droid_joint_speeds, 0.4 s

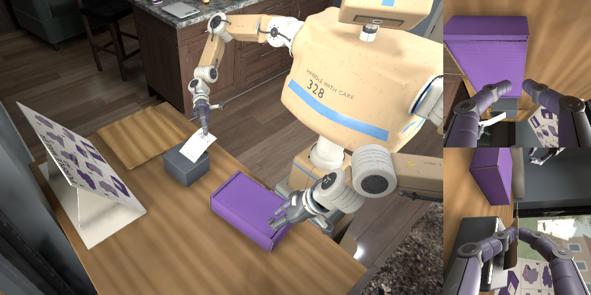R joints 15 79 -58 108 15 34 65, 382 -270 115, 53 84 -10, 16 2 99, 0, tips 0 -7 145, 0 6 146. L joints 101 33 -95 90 -61 18 -14, 464 121 150, 10 -49 -87, 98 21 0, 12, tips 0 14 146, 0 -14 146. Torso joints 553. Base. Camera 851 359 830, -46 -54 -71, -76 65 1

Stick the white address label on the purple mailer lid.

[0.22, -0.26, -0.11, 0.47, -0.19, -0.63, -0.28, 1.00, 0.000, 0.000, 0.000, 0.000, 0.000, 0.000, 0.00, 0.00, 0.00, -0.01, 0.00, 0.00, 0.00, 0.90, 0.000, 0.000, 0.000, 0.000, 0.000, 0.000, 0.000, 0.000, 0.000, 0.000]
